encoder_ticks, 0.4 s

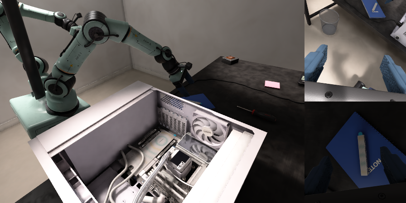R joints 45 20 14 90 -52 24 -103, 392 -573 120, 38 -41 -83, -91 -31 -27, 85. L joints -25 -21 -9 132 34 36 108, 251 45 314, 35 -74 -57, -86 -50 12, 94. Torso joints 260. Camera -254 -956 570, 57 58 -58, 68 -73 -8
2564,2276,2209,3075,1456,2321,871,85,1760,1808,1944,3553,2436,2462,3271,94,260

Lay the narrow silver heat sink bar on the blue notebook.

2408,2190,1999,3214,927,2155,1433,91,1760,1808,1945,3553,2436,2462,3271,94,260
